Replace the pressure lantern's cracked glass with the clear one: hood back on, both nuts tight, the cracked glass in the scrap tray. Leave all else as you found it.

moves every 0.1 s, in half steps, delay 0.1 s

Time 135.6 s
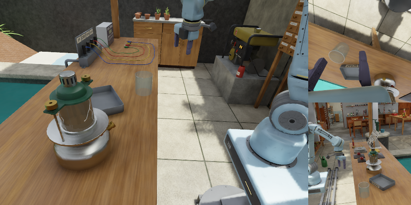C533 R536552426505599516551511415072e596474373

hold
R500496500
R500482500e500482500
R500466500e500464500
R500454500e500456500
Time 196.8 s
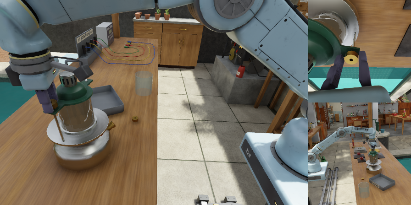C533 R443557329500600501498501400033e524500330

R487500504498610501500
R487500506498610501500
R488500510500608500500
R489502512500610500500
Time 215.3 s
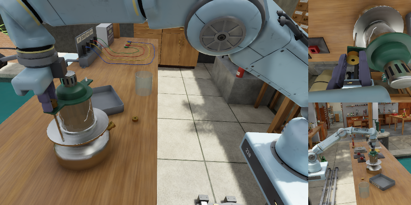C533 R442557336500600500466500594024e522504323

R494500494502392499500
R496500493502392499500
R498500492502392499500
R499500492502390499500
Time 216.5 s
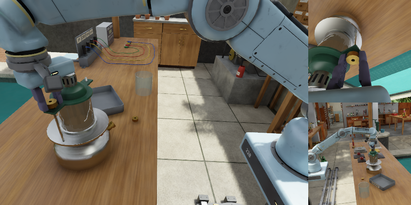C533 R443557330500600499469500405024e524500331

R509500503503388501500
R508500506503390501500
R509500508503394501500
R507500508503392501500
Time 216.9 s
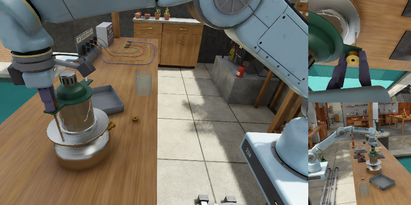C533 R445557330500600500540499408024e525498334

R505500509503392501500
R503498510500396500500
R503498510500412500500
R501500508500432500500
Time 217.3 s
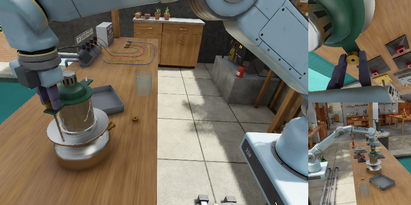C533 R446556332500600500596500473024e527496339

R499496504500460500500
R500492500
R500492500
hold
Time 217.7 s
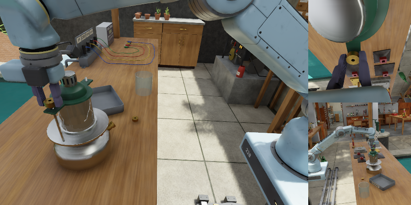C533 R446555333500600500600500497024e527496340

hold
R499478498501508502500
R503458497499516504500
R517464495497526511500e535456510
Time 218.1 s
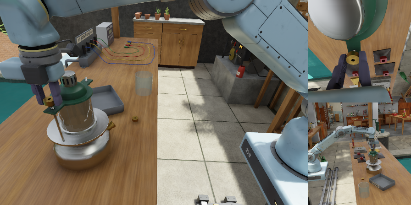C533 R446554333500600500600500495024e527495340

R531488492497532518500
R539498490497536524500
R539506490494536527500
R536520495493534530500e562442510
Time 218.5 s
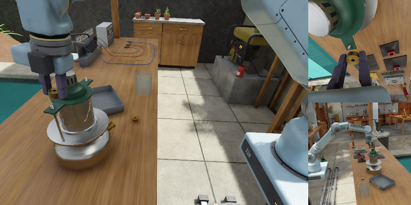C533 R453550331484599500594515469024e541479342

R535532497491534530500
R537540497489536531500
R551558503483550524500
R564580509475564514500
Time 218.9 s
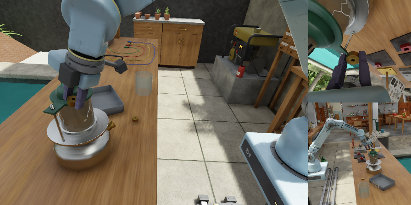C533 R461557330463593500576531443024e552470340

R567594520472572498500
R569600531472576479500
R564600543476578466500
R560600550480580458500
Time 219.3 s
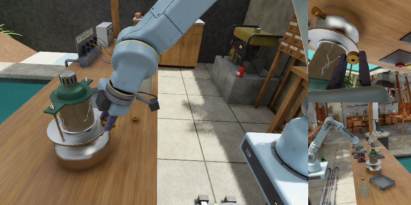C533 R476578336469595501535513407024e548473338

R552598559485580459500
R546594565488578464500
R532578555493564477500
R520558538497546490500
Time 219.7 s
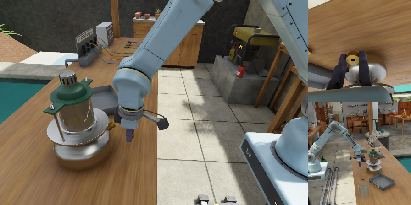C533 R487599348498600500478500402024e536484342

R508530518501524497500
R502510506502508499500
hold
hold
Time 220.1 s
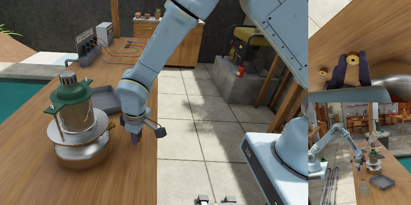C533 R489604352500600500463500407024e534487342

R500520500
R500538500
R500540500
R500526500
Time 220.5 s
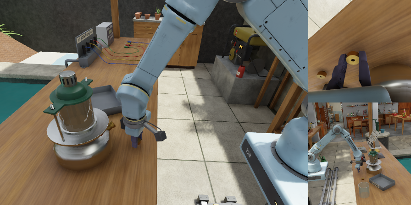C533 R489609352500600500463500407024e532489342

R500514500
hold
hold
R500504500500500500510
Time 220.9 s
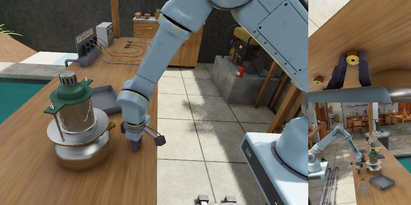C533 R489612352500600500463500407024e530491343

hold
hold
hold
R499488498
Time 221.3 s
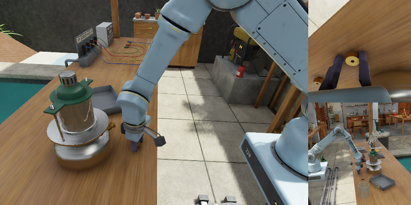C533 R489612352500600500463500407035e530492343

R496466495498504501500
R488440495497522505504
R475416502497552511500
R464398507494578514507
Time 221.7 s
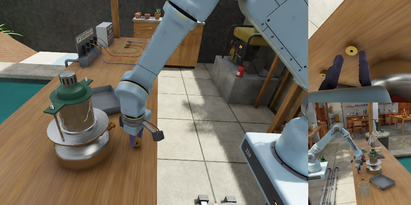C533 R486601351496600499446497416039e536485340

R455388510490590516500
R452384513488594516504
R452382515485594518500
R457382516480594517504
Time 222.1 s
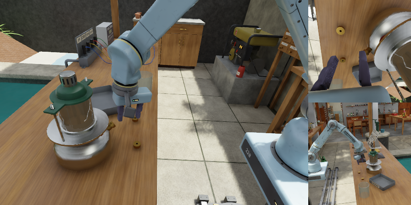C533 R476576354483599498406483471046e545475333

R461382517478594516500
R463386514474594517500
R461392515472592517500
R454398515468590517500
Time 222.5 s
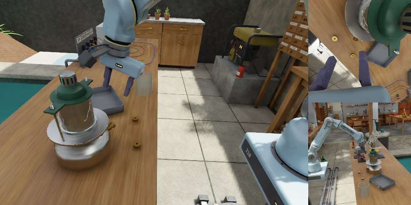C533 R468550357469595497414474544050e552470328

R446410509465588515500
R432428505463586514503
R418454499461584515500
R421482496464574512500
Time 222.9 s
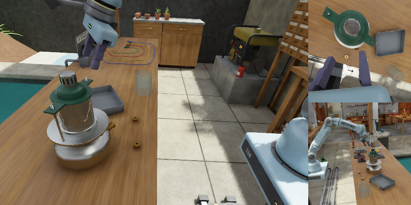C533 R454534359457590496462487592053e547474325

R442508495471554509500
R466518498482532508500
R485512500493514504500
hold
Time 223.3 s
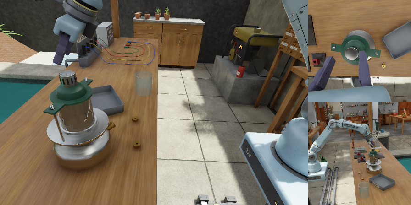C533 R445536358452587495490500600053e541479324

hold
R501502502
hold
hold
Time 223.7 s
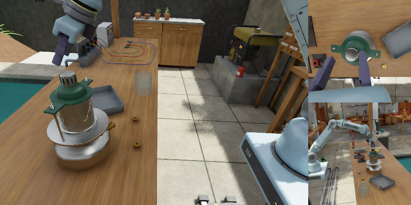C533 R445536358452587495490500599053e541479324

R501502502
hold
hold
hold
R502518499
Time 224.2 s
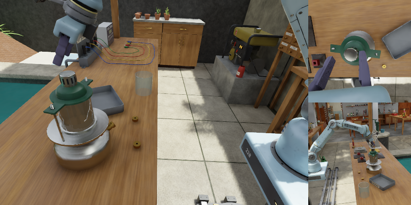C533 R445536358452587495490500599053e541479324

R501536497
R501550496
R501554496
R501548497
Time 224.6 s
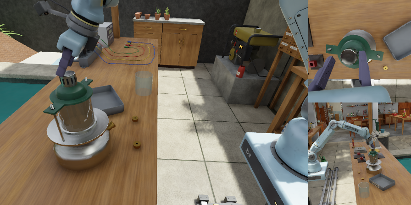C533 R445546358452587495490500599053e540481323

R500534500500500500493
R501516496
R502504487
hold
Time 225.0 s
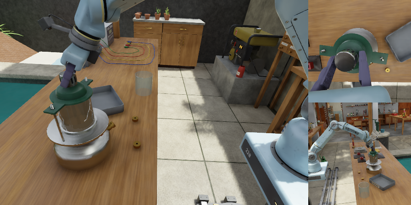C533 R446550356452587495490500599046e539482322

hold
hold
R500500500500500500480
hold
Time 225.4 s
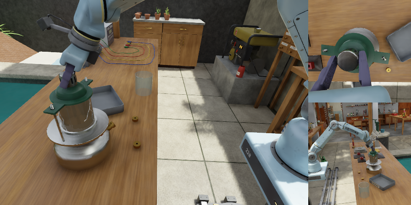C533 R446550356452587495490500599046e539481322

hold
hold
hold
hold
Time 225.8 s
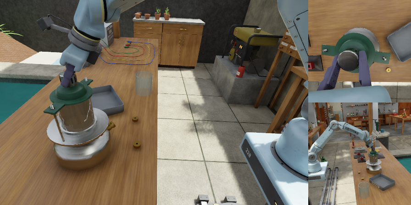C533 R446550356452587495490500599037e539481322

hold
hold
R500480500
R501460497
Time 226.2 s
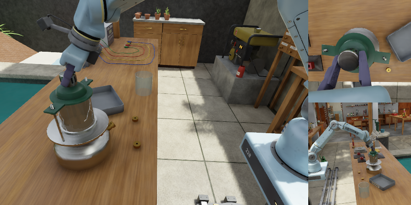C533 R446549356452587495490500599036e540481322

R511448482500498500500
R524448463500496500500
R544466435500492500500
R560488412500492500500
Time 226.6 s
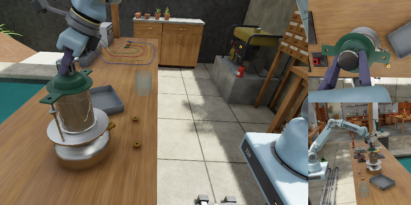C533 R451539348452587494486499599036e547475318

R566506399499492498500
R566518399499490498500
R561542409497490499500
R553566422498490501500
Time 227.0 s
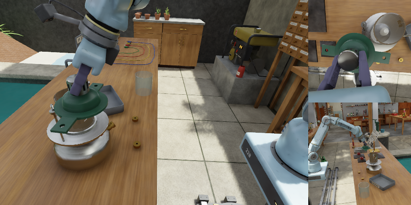C533 R465544327453587490479500598036e561467310

R538592442500490500500
R524606463500492500500
R510616484499492498500
R503620495499490498500
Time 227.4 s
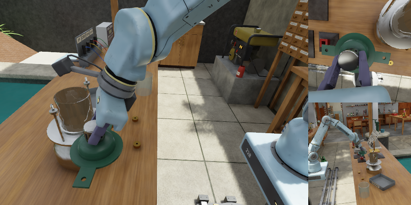C533 R471566318453588487473499596036e556470310

R500610500500490500500
R501600502498492501500
R503584501498494501500
R500568500500494500500
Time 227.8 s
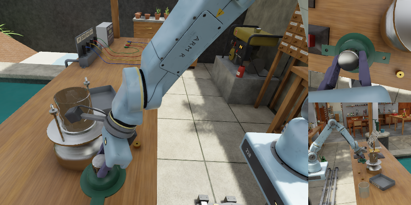C533 R471588318454587484467500594036e543479320

R500540500
R500516500
hold
hold
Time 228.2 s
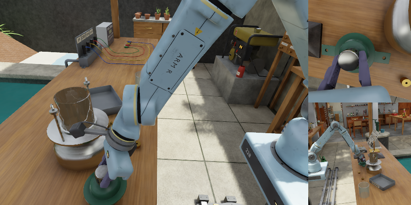C533 R471594317454587484465499594036e539482321

hold
hold
hold
R499498498
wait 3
R500522500
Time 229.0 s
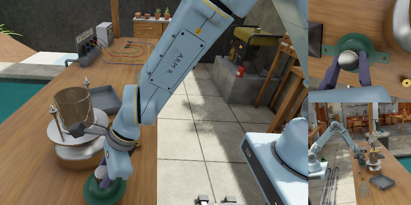C533 R471594317454587484465499594036e539482321

R502544499
R500544500
R502530499
R500514500
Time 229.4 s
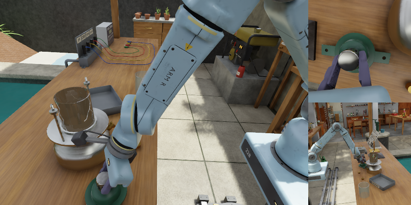C533 R471601317454587484466500594036e535487316

hold
hold
R501500502
R501500502500500500515
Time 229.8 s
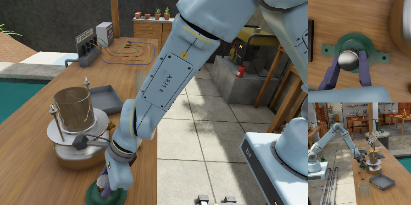C533 R471603317454587483465500594036e535488316

hold
hold
hold
R500498500
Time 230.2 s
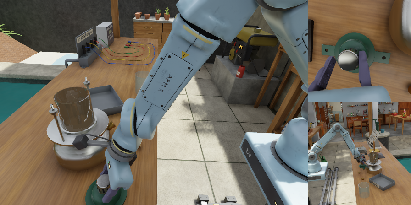C533 R471603317454587484466500594051e535488316

R497480505
R497460509500500500495
R495444512
R494436508e534462529
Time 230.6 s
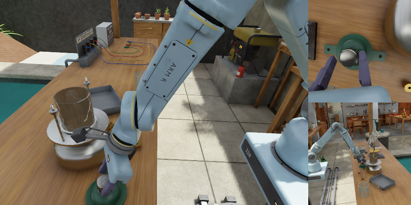C533 R470595319454587484465500594046e538483322

R490428514498502501491e538466488
R483418524e538470469
R476410531500502500489
R469400541
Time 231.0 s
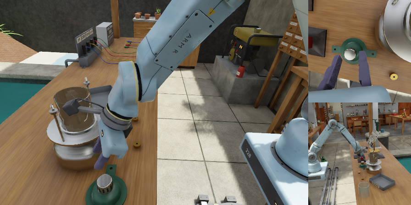C533 R467578324454587483467500594031e546476318

R467394546501502502489
R464398551
R459400557500502500496
R452412566500504500500
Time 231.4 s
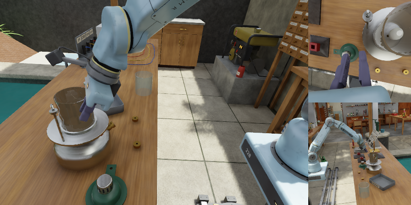C533 R459555335453587484468500595019e550473319

R444428575
R438448583499502503500
R439472585
R449494569
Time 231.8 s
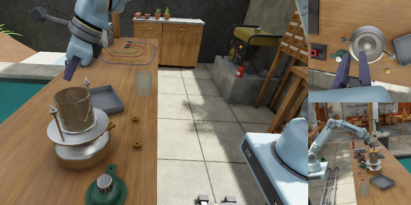C533 R446543352452586485470500595019e542478327

R465510547
R483510520501502502500
R494504508
hold
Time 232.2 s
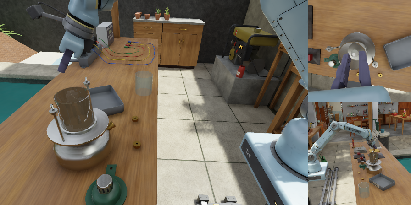C533 R441544359451586485471500596019e537483331

hold
R502524508
R504548518
R505568522
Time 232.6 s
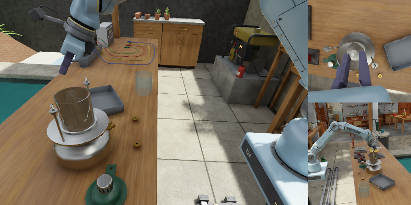C533 R442549361451586485471500596019e536484332

R503572516
R503564510
R501550502500500500497
R501528496
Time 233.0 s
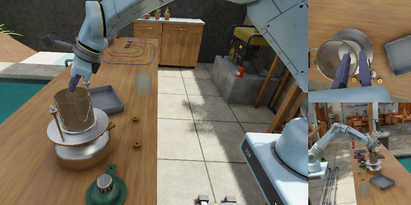C533 R442563363451586485471500596016e533488335

R502510493
hold
hold
R500500500500500500484
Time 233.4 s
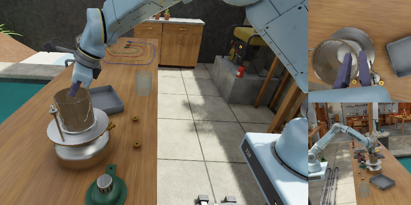C533 R442564362451586485471500596016e533488334

hold
hold
hold
hold
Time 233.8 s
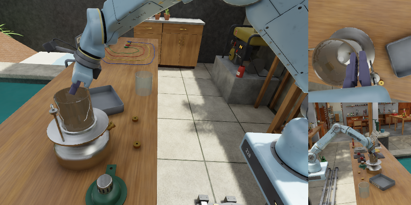C533 R442564362451586485471500596004e533488334

hold
hold
hold
R500472500
R500440500
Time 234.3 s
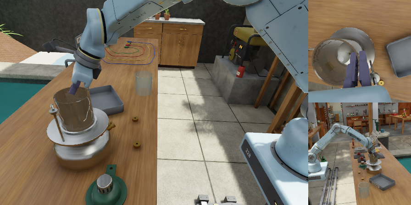C533 R442563362451586485471500596003e533487334

R501414497
R502402499
R497394505499504498500
R493394517499508498500
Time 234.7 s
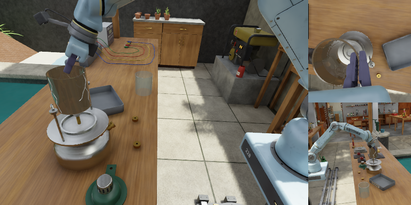C533 R442545362451586485471500596003e537483333

R481404533499512498500
R471412553500516500500
R469434560500514500500
R473456559500512500500
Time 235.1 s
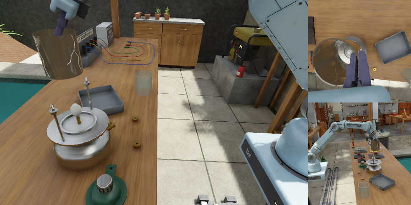C533 R437523372451587491482500598003e534487340

R476468556500510500500
R479484559500510500500
R483528573500514500500
R488570586500516500500
